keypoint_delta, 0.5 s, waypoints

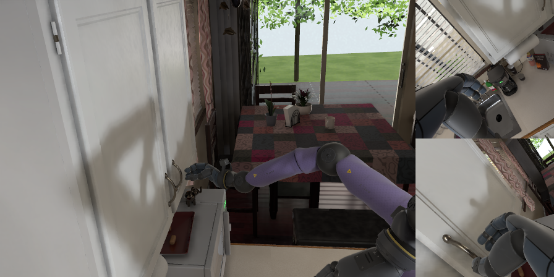R -101 592 1112, -99 13 -6, -5 5 100, 22, tips 17 21 105, 26 59 106, 7 59 106. L 205 495 456, 0 100 0, 100 0 -4, 83, tips 17 11 104, 26 -92 107, 7 -92 107. Camera 2147, -2 38 92, 100 6 0

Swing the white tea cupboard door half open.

R466501497499500515501499485t500507500i500491500m500491500 L499500500501500500501500500
